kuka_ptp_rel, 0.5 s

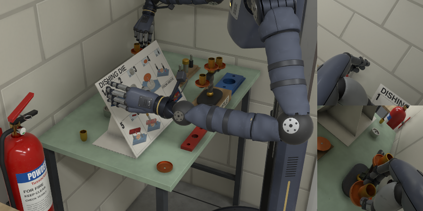R joints 3 54 9 59 91 -84 -97, 393 -561 141, 0 0 -100, 47 88 0, 22, tips 15 27 124, 24 65 125, 7 63 125, -10 40 66, -22 39 59. L joints -9 41 -23 113 19 7 82, 478 133 302, 36 -91 -18, -90 -29 -32, 96, tips 15 12 123, 21 -106 124, 4 -106 125, -13 -107 122, -28 -104 102. Torso joints 943. Base. Camera 447 1398 989, -4 -86 -51, -100 6 -2

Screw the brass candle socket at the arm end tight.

R: PTP_REL {A1 -20.50, A2 -7.46, A3 16.40, A4 22.75, A5 -14.29, A6 24.76, A7 47.69}
R: GRIP(4.7)
R: SET_thumb({thumb_x 0.2, thumb_y 9.7, thumb_z -2.7})
R: SET_index({index_x -1.0, index_y -5.6, index_z -0.4})
R: SET_middle({middle_x -1.0, middle_y -6.1, middle_z -1.5})
R: SET_ring({ring_x 0.1, ring_y 0.1, ring_z -3.3})
R: SET_little({little_x 0.8, little_y 0.9, little_z -2.2})
L: PTP_REL {A1 0.39, A2 -0.01, A3 -0.33, A4 -0.56, A5 0.03, A6 0.24, A7 0.10}
SET_torso({t1 1.2})
